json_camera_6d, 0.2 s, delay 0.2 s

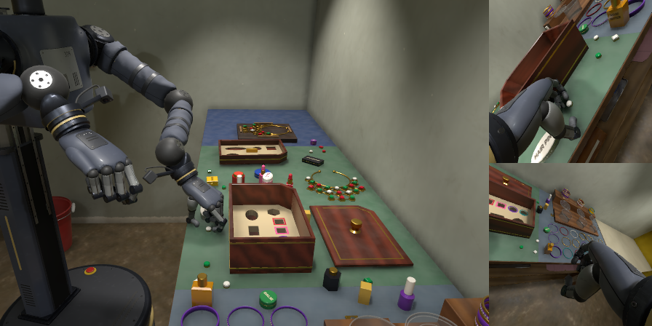R -223 71 606, 2 93 37, 88 15 -44, 16, tips 17 25 106, 17 68 108, 6 44 74, -10 40 66, -21 39 60. L -98 173 897, 3 93 37, -89 -15 44, 26, tips 15 -18 106, 16 -74 108, 6 -44 74, -10 -40 66, -21 -39 60. Base. Camera 1290, 2 -92 -39
{"right": {"position": [-0.223, 0.071, 0.606], "rotation": [0.467, -0.333, 0.819, 0.884, 0.152, -0.442], "gripper": 0.016, "thumb": [0.017, 0.025, 0.106], "index": [0.017, 0.068, 0.108], "middle": [0.006, 0.044, 0.074], "ring": [-0.010, 0.040, 0.066], "little": [-0.021, 0.039, 0.060]}, "left": {"position": [-0.098, 0.173, 0.897], "rotation": [-0.463, 0.337, -0.820, -0.886, -0.148, 0.440], "gripper": 0.026, "thumb": [0.015, -0.018, 0.106], "index": [0.016, -0.074, 0.108], "middle": [0.006, -0.044, 0.074], "ring": [-0.010, -0.040, 0.066], "little": [-0.021, -0.039, 0.060]}, "base": [0.000, 0.000, 0.000]}

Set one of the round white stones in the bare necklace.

{"right": {"position": [-0.222, 0.071, 0.606], "rotation": [0.467, -0.333, 0.819, 0.884, 0.153, -0.442], "gripper": 0.016, "thumb": [0.017, 0.025, 0.106], "index": [0.017, 0.068, 0.107], "middle": [0.006, 0.043, 0.074], "ring": [-0.010, 0.040, 0.066], "little": [-0.021, 0.039, 0.059]}, "left": {"position": [-0.097, 0.178, 0.899], "rotation": [-0.462, 0.339, -0.820, -0.886, -0.146, 0.439], "gripper": 0.018, "thumb": [0.017, -0.022, 0.107], "index": [0.017, -0.067, 0.108], "middle": [0.006, -0.043, 0.074], "ring": [-0.010, -0.040, 0.066], "little": [-0.021, -0.039, 0.059]}, "base": [0.000, 0.000, 0.000]}
